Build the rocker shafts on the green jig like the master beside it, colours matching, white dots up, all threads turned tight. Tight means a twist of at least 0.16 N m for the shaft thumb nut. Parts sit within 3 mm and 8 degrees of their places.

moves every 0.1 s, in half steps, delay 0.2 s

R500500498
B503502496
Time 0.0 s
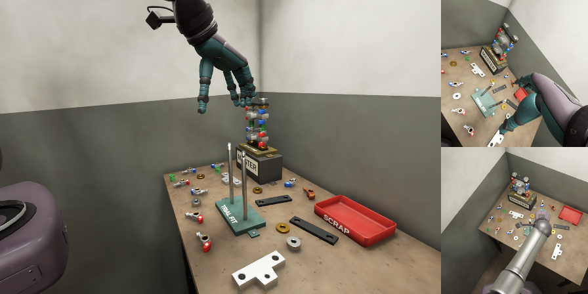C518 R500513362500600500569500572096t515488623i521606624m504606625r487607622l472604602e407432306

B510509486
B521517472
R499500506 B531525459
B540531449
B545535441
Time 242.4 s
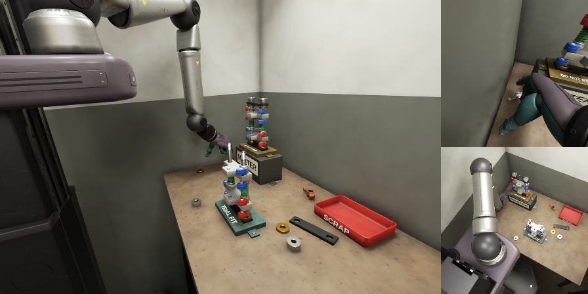C518 R495580469486588545596501528072t515488623i515606624m506544574r490541566l479539560e475448433

hold
hold
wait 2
R500508498
R500518500500502500500
R500528500
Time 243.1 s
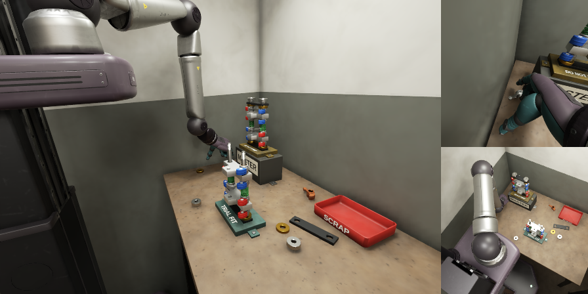C518 R495582469486588545596500528072t515488623i515606624m506544574r490541566l479539560e475451434

R498532500
R498534500
R497532495
R496522491498498502500
R489512484493496505500
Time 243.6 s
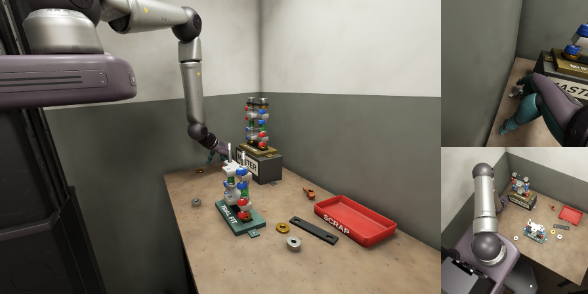C518 R495588470486588545596501527072t515488623i515606624m506544574r490541566l479539560e475456434

R485500479486494510500
R482496474481492513500
R481492470479490515500
R477494467477490516500i497495502
R479490470479490515500
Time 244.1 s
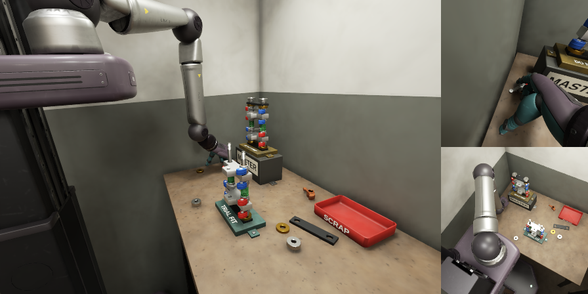C518 R494590468483590540595505530074t515488623i518609622m506544574r490541566l479539560e476456434

R479488472482492511500i499499500
R477490471486492510500i500501500
R476492473488494508500
R476494473i500503499
R480496476495498503500
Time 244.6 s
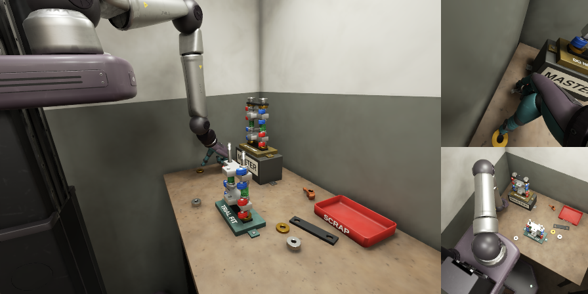C518 R489589461472592526592518534071t515488623i515603625m506544574r490541566l479539560e476449433

R485498481
hold
R495498495
hold
R498498498
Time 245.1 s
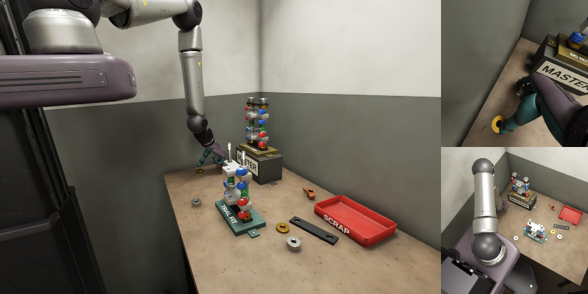C518 R486588457469593522591521535072t515488623i515606623m506544574r490541566l479539560e476448432

hold
Ri500499500
hold
hold
hold
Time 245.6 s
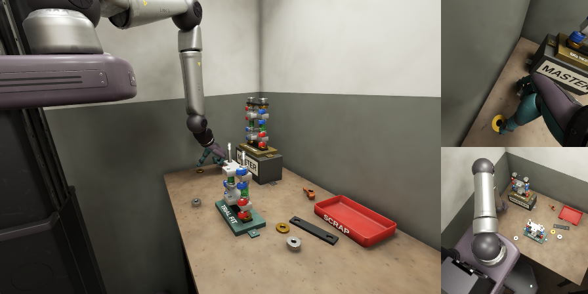C518 R486588457469593522591522535072t515488623i515606624m506544574r490541566l479539560e476448432

hold
hold
hold
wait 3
R498486500t500509501i499489502
R500474500t500512501
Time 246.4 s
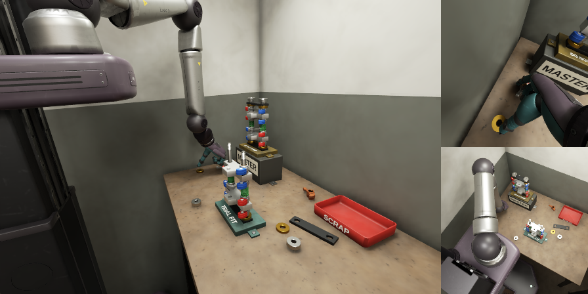C518 R486588457469593522591522535072t515488623i515605624m506544574r490541566l479539560e476448432

R502464500t500513501i500490501e490468500
R506462499502502498500t500506500i500494500
R513470496511504496500t500503500i500497500
R519480495519508495500t500509501i500491501m500500498r500500498l500500499
R524492492526512492500t500501500i500499500m501500500r500499500l500499500
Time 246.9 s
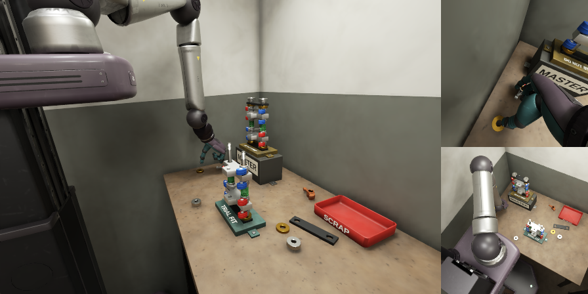C518 R486583458470593523591521535052t515501624i515592625m506544574r490541566l479539560e475443432

R526498492528514491500m500500501
R526500490530516491500m500500501r500500501
R526502492530516491500t500499500
R524504492530514491500l500501500
R523506494528514491500
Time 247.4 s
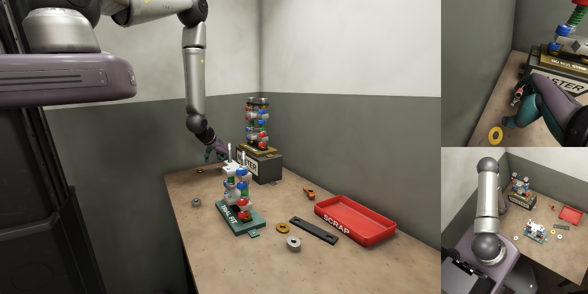C518 R492582457477588541595510530049t515503624i515590625m506544574r490540566l478538560e481446429

R521504494524512492500
R515504495519510493500
R509502496513506496500
hold
hold
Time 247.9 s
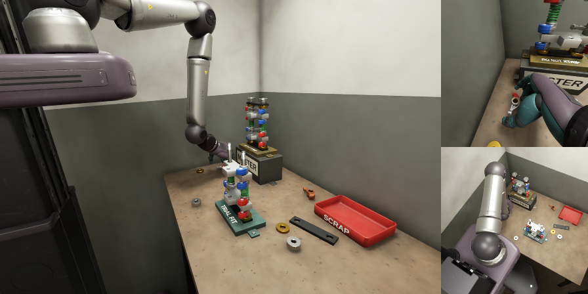C518 R497582457486581558597500522049t515503625i515591625m506544574r490540566l478539560e487456425

hold
hold
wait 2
R502508500500496500500
R504520501500494500500
R506530501500492500500
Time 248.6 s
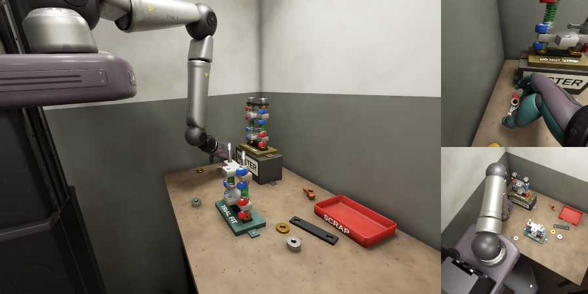C518 R497583457487580559598500522049t515503625i515591625m506544574r490540566l478539560e488457425

R506534501
R504534501500494500500
R502530498
R500522498
hold
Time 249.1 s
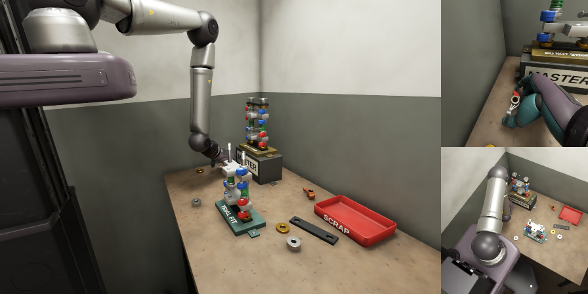C518 R498589458484580558596500527049t515503625i515591625m506544574r490540566l478539560e489463424

hold
hold
hold
Rt500505500i500493500
Rt500511500i500488500
Rt500511500i500494500
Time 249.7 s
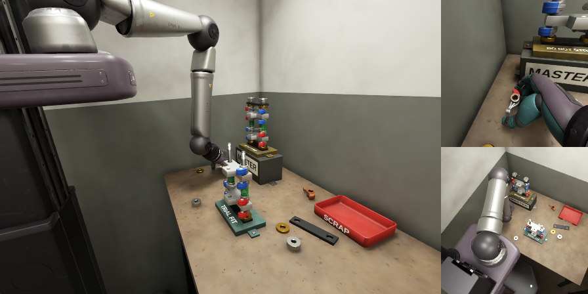C518 R498591458484580558596500527049t515503625i515590625m506544574r490540566l478539560e489465424

Rt500502500i500497500r500500499l501500499
Rt500506500i501493500m500500497r500500497l501500498
Rt500511499i501486499l501500497
Rm500500497r500500497
Rt501515499i501485499m500500497r500500497l501500497e525500476
Ri501485499m500500497r500500497e553506444
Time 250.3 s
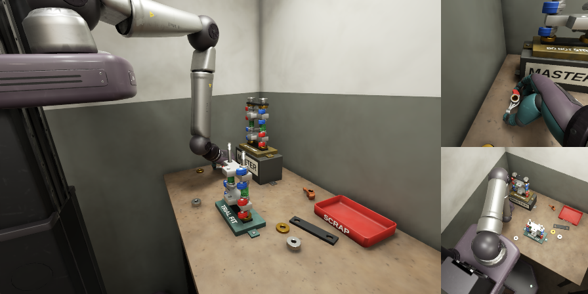C518 R498591458484580558596500527038t515510625i515583625m506544572r490540564l479539557e489465424

Rt501515499m500500497r500500497l500500498e569514421
Rm500500497r500500497l500500498e574516408
Re571524399
Rt500516498m500500497r500501497l500501498e566530392
Re559536389
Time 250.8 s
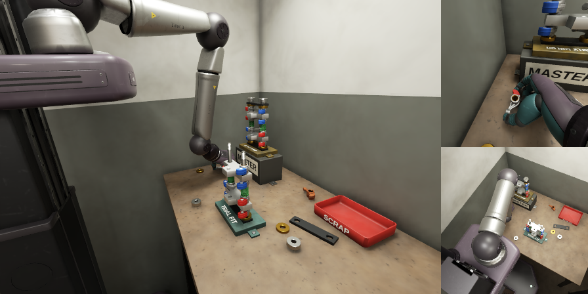C518 R498591458484580558596500527038t515510625i515582625m506544567r491540559l479540554e501467410

Rm500500497l500501498e548544389
Re541550385
R500496498i502485498m500501498r499501499l500501499e533552386
R501484496500498500500e524528411
R502468490498494498500e518492442
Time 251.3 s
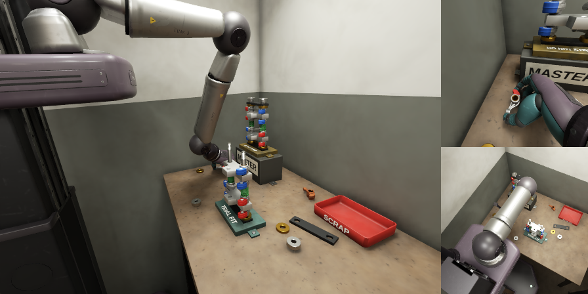C518 R498591458484580557596500527038t515510624i515582625m506544564r491541557l479541552e509473393

R505458472489482496500t501515499r500502499
R510456447479466492500
R514456423470452486500
R514458409465444481500
R511460404463440477500
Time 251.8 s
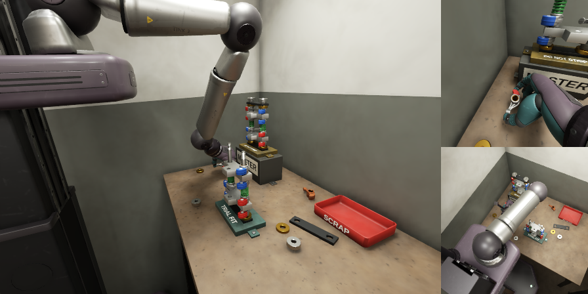C518 R499585453480585550593500538038t515510624i515582625m506545563r490543556l478542551e514466380

R511464406464438475500
R508466412465438471500
R505470418467438468500
R501476427472438464500
R497480437474438463500
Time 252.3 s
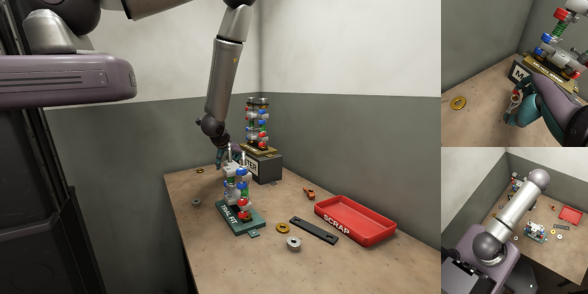C518 R501579435480596522572499569038t515510624i516582625m506545563r490543556l478542551e513448381

R493486446478438462500
R492488454481438460500
R487494459485436459500
R486496465487436457500
R483500471492438456500
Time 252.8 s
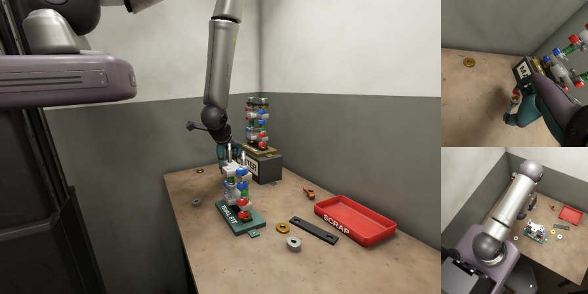C518 R502576422502600500537499593038t515510624i516582625m506545563r490543556l478542551e509438388

R480504474496438455500
R476508477502438456500
R469510478506438456500
R459512480510438457500t502516499i500485499
R451516481512438457500
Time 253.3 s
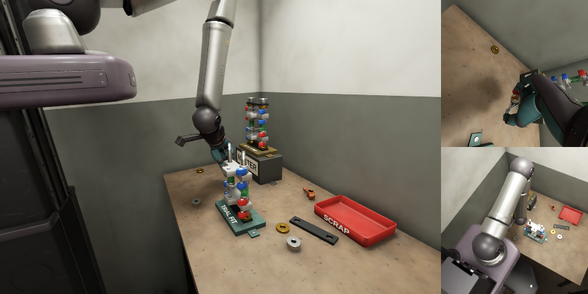C518 R500576416532595502493500600038t515510624i516582625m506545563r490543556l478542551e505441398

R440520485515442460500
R433522488517446462500
R426524495518452469500
R421524498517458475500
R412528503516462477500
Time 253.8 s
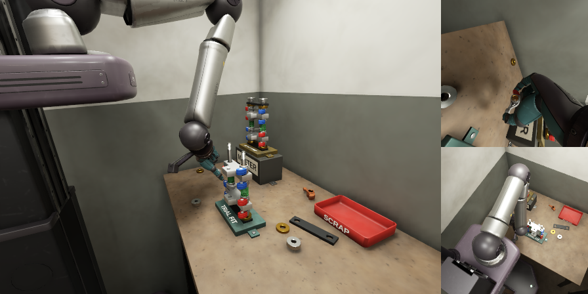C518 R491579414551581528453500588038t517510625i514582625m506545563r490543556l478542551e505456404

R404534505518462479500t499515498i502485498
R401538507518464481500
R405540507517466483500
R424540507515474486500
R445536502510480492500
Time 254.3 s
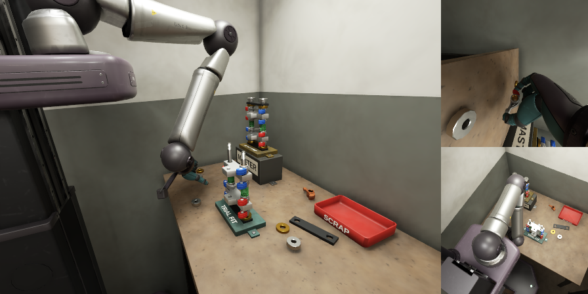C518 R472585416552566553429500570038t516510624i515582625m506545563r490543556l478542551e500479408

R467526500507488495500
hold
hold
R498500498500500500500
hold
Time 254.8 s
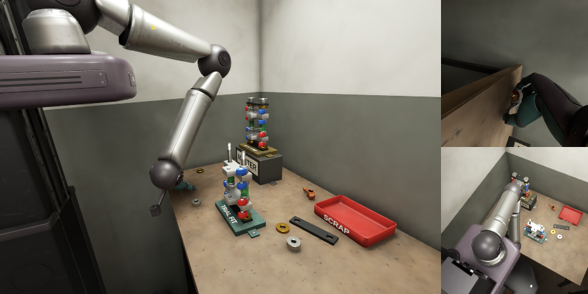C518 R463591417549560563421500562038t516510624i515582625m506545563r490543556l478542551e496488409

hold
R498500498
R498504498
R499510496
R501510496
R501508496
R500496500
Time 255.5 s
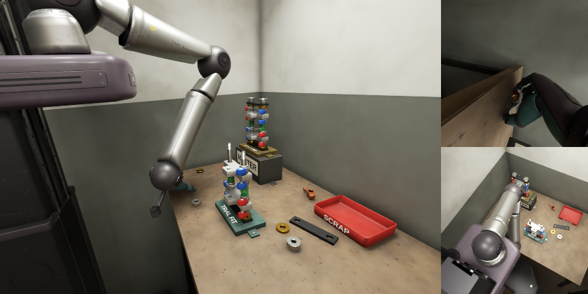C518 R462592417549560563421500562038t515510624i515582625m506545563r490543556l478542551e496488409

R500496500
hold
hold
hold
hold
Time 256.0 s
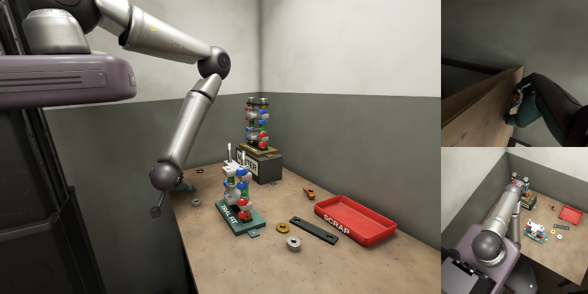C518 R463592417549560563421500562038t515510624i515582625m506545563r490543556l478542551e496489409

Rt500508500i500492500
Rt499500500i500500501
Rt500498500i500502500
Rt500496500i500504500
Rt500491500i500509499m500499503r500499502l500499501
Rt500493500m500499507r500496503l500499504
Rt500496500i500505500m500498507r500499505l500499503
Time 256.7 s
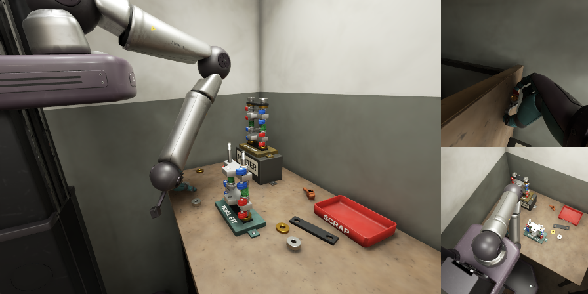C518 R462592417549560563421500562046t515505624i515587625m506544563r490543556l478541551e496488409

Rm500500506r500499503l501499505
R500498498496500501500m500500505r500501505l500500503
R500496500488500508500t500501500i500499500l500500503
R502492500478500518500r500501503l500500502
R504488503466502529500m500500501r500500502
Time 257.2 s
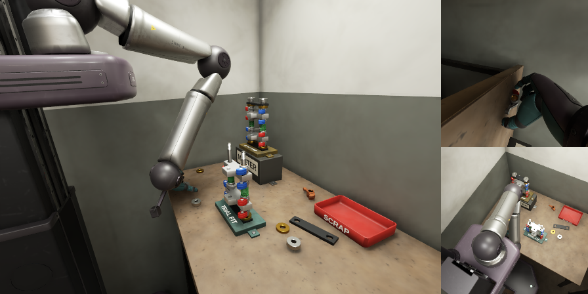C518 R463592417549561562421500562052t515501624i515592625m506543572r490541562l478540557e496488409

R503488505455502537500
R505488507448502541500l501499501
R505490507448500543500r500499501
R505490505448502541500
R508492503450502540500
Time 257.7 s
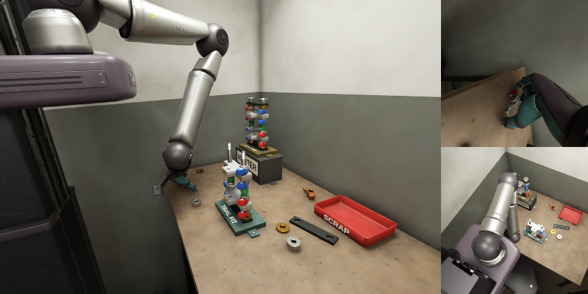C518 R463591418533584542422499562051t515502624i515591625m506543574r490541565l479539559e496473416

R508492503453502536500
R507494505457502535500
R507496505460502531500
R507498505462502532500
R507498505462502530500
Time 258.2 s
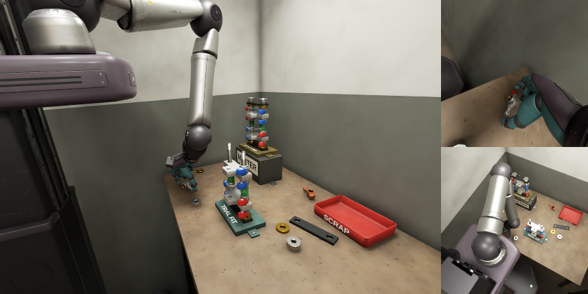C518 R463590418509599512422499563051t515502624i515591625m506543574r490540566l479539559e492456421

R508498503460502529500
R506498503460500531500
R506500503457502535500
R506502503457502537500
R505504505455502537500
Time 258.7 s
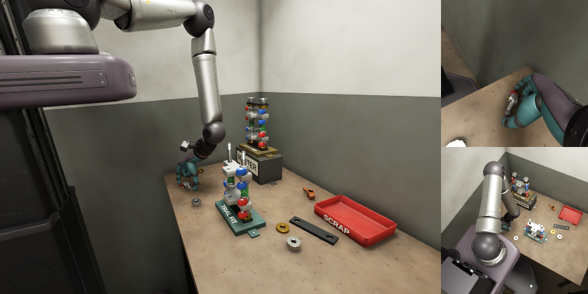C518 R463590419488598486423499564051t515502624i515591625m506543574r490540566l479539559e486454426

R504504503457502535500
R504504501462500530500
R502502498471500523500
R502502498481500515500
R500500498488500508500
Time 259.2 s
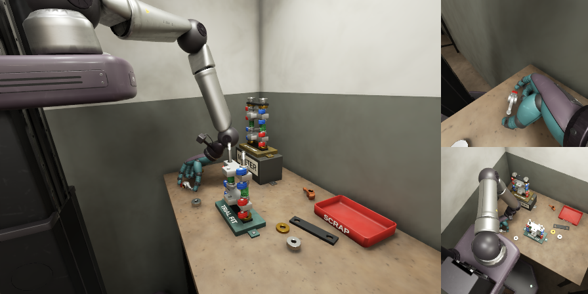C518 R464591419466585460424500564051t515502624i515591625m506543574r490540566l479539559e479465432

hold
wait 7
R500500500
hold
hold
hold
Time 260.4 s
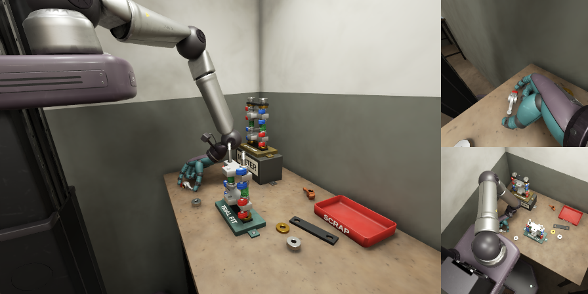C518 R464591419462580454423500564051t515502624i515591625m506543574r490540566l479539559e478469432

R498500500502498500500
R498502502502496500500
hold
R500502502500496500500
R500500500500496500500
hold
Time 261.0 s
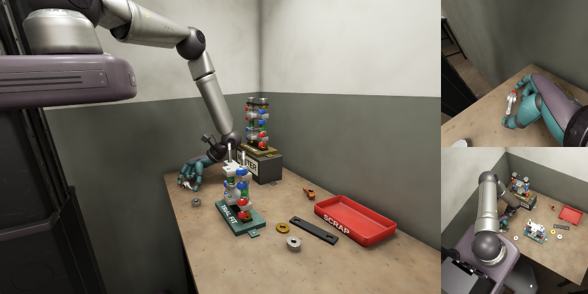C518 R464591419462580454422500563051t515502624i515591625m506543574r490540566l479539559e477470432

R498500498
hold
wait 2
Rt499507500i500494500
Rt499513500i500488500
Rt499505500i500498500
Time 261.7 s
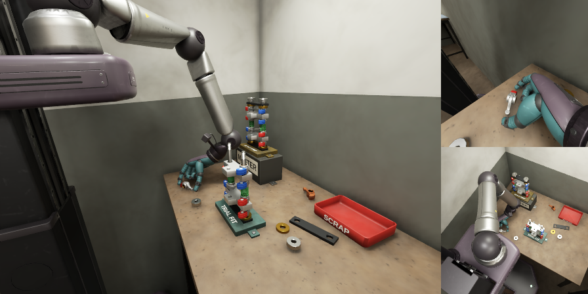C518 R464591420463580453421500562051t515502624i515591625m506543574r490540566l479539559e477470433

Rt500507500i501494500m500500499
Rt500512500i501490500m500500497r500500497l500500498
Rt500516499i501485499l501500497
Rm500500497r500500497
R497496495507500495500t500516499i501486499m500500497r500500497l501501497
R497492495516500489500m500500497r500500497
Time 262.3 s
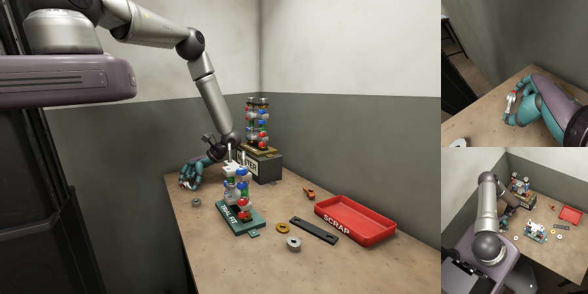C518 R464591420463580453421500562038t516510625i516582626m506543571r490540564l479539558e477470433

R495486493528500479500m500500497r500500497l500500498
R493482493538500470500t500516498m500500497r500500497l500500498
R494480491543500465500
R492482488545500463500t501515498i501485498m500500497r500501498l500501498
R494486489543500463500
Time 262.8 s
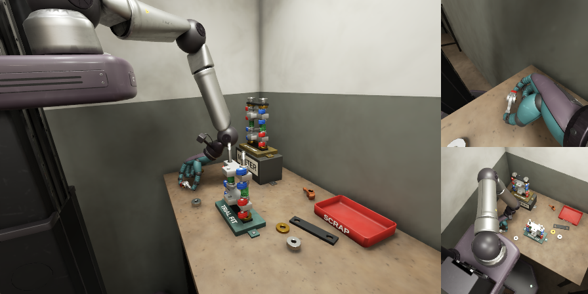C518 R464590419471589464421499562037t515511625i516583626m506543567r491540559l479540554e478463432

R494488487541500465500
R494490489540500469500m500501498r499501498l500501499
R492492488538500470500
R494496491538498470500
R492498490536498470500
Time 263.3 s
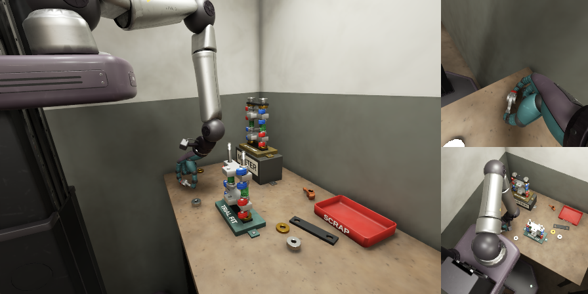C518 R463588419494600492422500562037t515511624i516583625m506544564r490541557l479541552e488451424

R492500490538498468500m500501500r500502499e532526467
R492500488541500467500e525544474
R494502489545500463500
R494506489548500460500
R496510489552500457500
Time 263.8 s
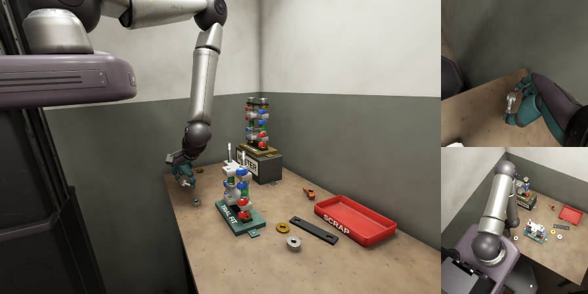C518 R463588419514597519422499562038t515511624i516583625m506545563r490543556l478541551e496454416

R496512489555500455500
R496514489553500455500
R496512489546502459500
R494510491536502468500
R495508493527500476500
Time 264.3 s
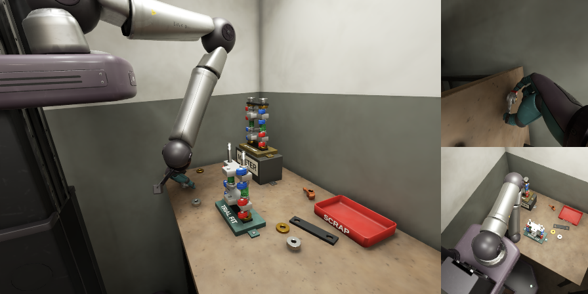C518 R463589418538578550421499562038t516511624i516583625m506545563r490543556l478541551e501473409

R497504495517500485500
hold
hold
hold
hold
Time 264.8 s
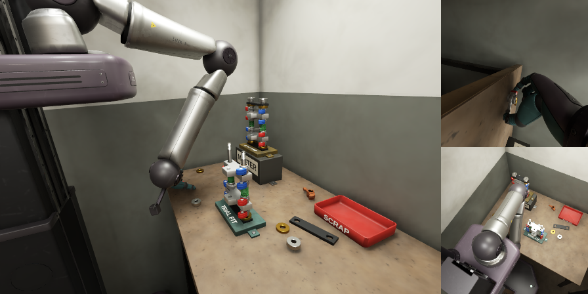C518 R462590418550560562422500562038t516511624i516583625m506545563r490543556l478541551e501486403

hold
R498504498
R498508498
R498512498
R498498498
R500496498t503516499i501486499
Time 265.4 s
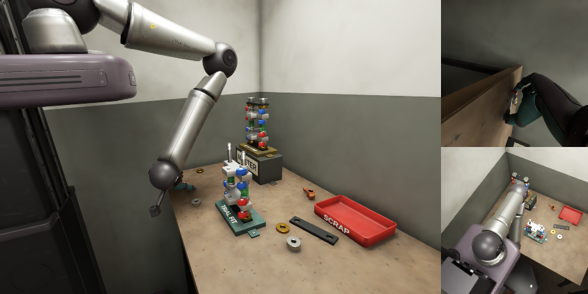C518 R462591418550560563422500562038t515510624i515582625m506545563r490543556l478541551e501487403

hold
hold
hold
hold
Rt501514499
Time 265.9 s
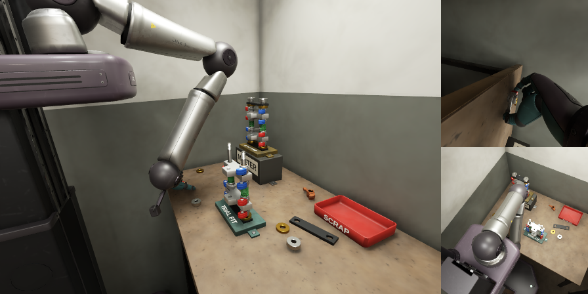C518 R462591418550560563422500562038t516511624i515583625m506545563r490543556l478541551e501487403

Rt500507500i500493500
Rt500499500i500501500
Rt500498500i500502500
Rt500496500i500504500
Rt500492500i501507500m500499503r500498502l500499502
Rt499494500m500498507r500499504l501497503
Ri500503500m500498507r500498507l500498505
Rm500499507
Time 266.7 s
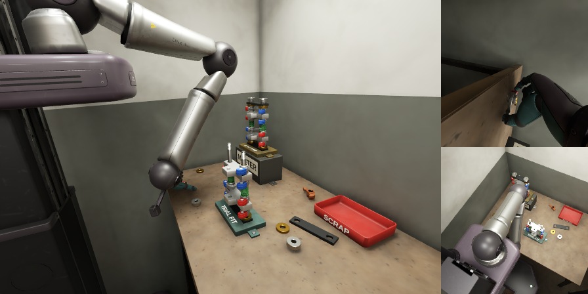C518 R462591418550560563422500562045t516506625i515588625m506545563r490543556l478541552e501487403

R500488498m500500505r500499503l500500502
R502468498500502502500r500500502l501500502
R514448502492512509500m500501502r500500502
R529436509480528519500r500500502
R536436513472542530500r500500502l500500502
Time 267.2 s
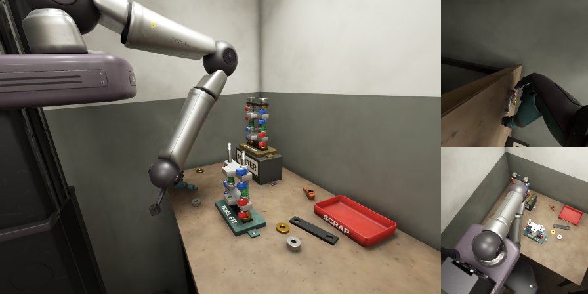C518 R463589418550560563422500562049t515503625i515591625m506543573r490541563l478539557e501486403

R534444512469552537500
R525456509468556541500r500499501
R515466507470558545500
R509474506475558548500
R506480503479558551500
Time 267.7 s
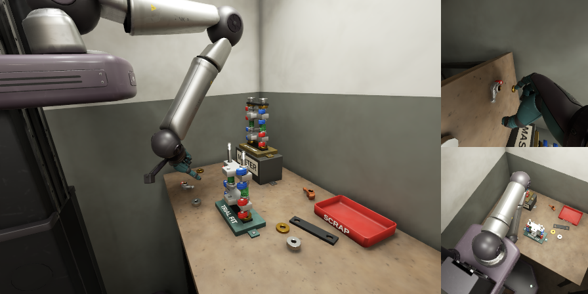C518 R469579419550578537441499581050t515503625i515591625m506544574r490541566l479539559e505464403

R502482500483558552500
R502486500486558554500
R498488498490558555500
R497490495496558556500
R495492495500558555500e533498394
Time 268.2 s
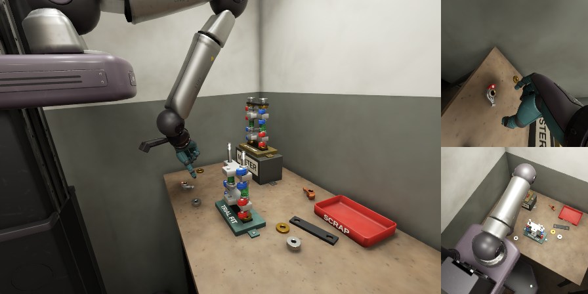C518 R469576419524597505482499598050t515503625i515591625m506544574r490540566l479539559e509449393

R493494493504558556500
R489496492509558554500
R486498489513558553500
R484502487519558552500
R482508487521558551500
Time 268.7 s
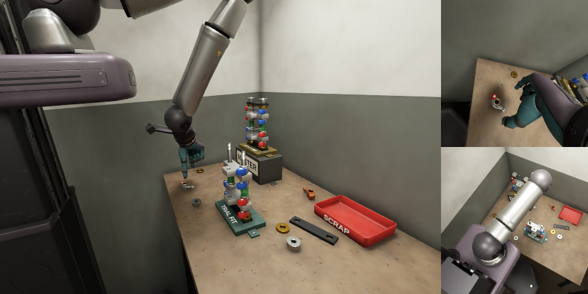C518 R466575418487599503523500597050t515503625i515591625m506544574r490540566l479539559e516451370

R480516486524554545500
R480526488525550539500
R484534489521538530500
R489538492515526521500
R492532497508514512500
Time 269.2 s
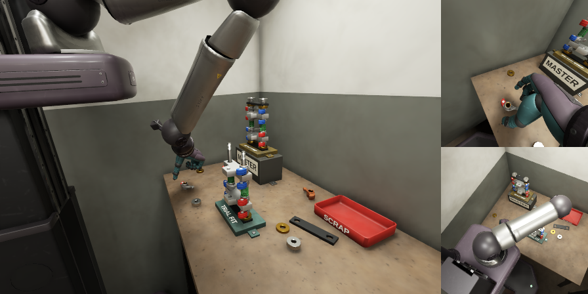C518 R462576416463590525555499584050t515503625i515591625m506544574r490540566l479539559e515466344

R494520499
R496510499
hold
hold
hold
